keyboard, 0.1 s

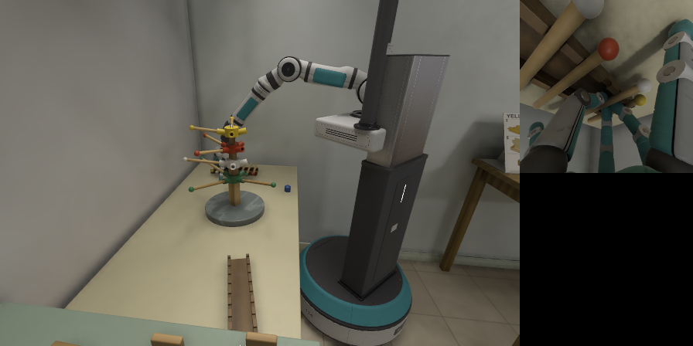R -224 547 1301, -29 94 19, -94 -32 13, 8, tips 0 -11 146, 111 -36 131, 7 11 146, -7 11 146, -111 -36 131. Base. Camera 576, 0 41 91, 100 0 0

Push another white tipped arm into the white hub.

> z11 thumb 0 0 1
